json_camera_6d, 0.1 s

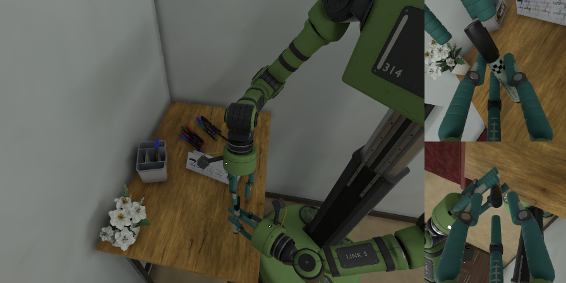R 70 145 684, 1 88 48, -58 -39 72, 38. L 64 208 718, -69 -34 64, 73 -34 60, 26. Camera 799, -1 -68 -73
{"right": {"position": [0.070, 0.145, 0.684], "rotation": [-0.816, 0.288, -0.502, -0.578, -0.386, 0.719], "gripper": 0.038}, "left": {"position": [0.064, 0.208, 0.718], "rotation": [-0.016, -0.878, -0.478, 0.727, -0.339, 0.598], "gripper": 0.026}}

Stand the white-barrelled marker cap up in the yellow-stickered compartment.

{"right": {"position": [0.068, 0.166, 0.697], "rotation": [-0.816, 0.283, -0.504, -0.578, -0.380, 0.722], "gripper": 0.038}, "left": {"position": [0.064, 0.208, 0.718], "rotation": [-0.016, -0.878, -0.479, 0.727, -0.339, 0.598], "gripper": 0.000}}
